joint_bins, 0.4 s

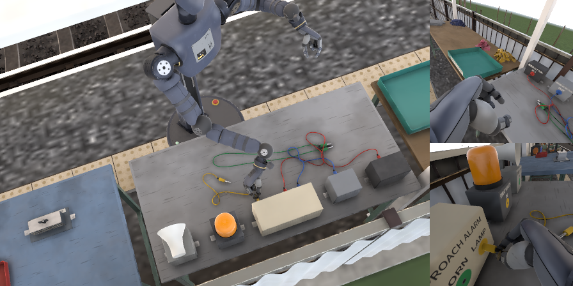R joints 40 5 -28 52 -34 -91 152, 660 -298 44, 62 -33 -72, -46 -89 0, 0, tips 12 43 124, 16 54 126, 7 45 63, -10 43 56, -22 42 51. L joints -9 47 23 131 50 -67 71, 473 348 262, 44 -61 -66, -82 -58 0, 13, tips 15 -27 124, 15 -67 125, 7 -44 74, -10 -40 66, -21 -39 60. Torso joints 779. Base. Camera 998 -743 1930, -32 26 -91, 76 65 -9

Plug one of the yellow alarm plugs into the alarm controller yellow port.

122 128 127 139 126 122 127 0 128 128 128 128 128 128 128 128 128 128 128 128 128 128 128 126 128 130 128 129 128 127 34 128 128 128 128 128 128 128 128 128 128 128 128 128 128 128 128 128 128 128
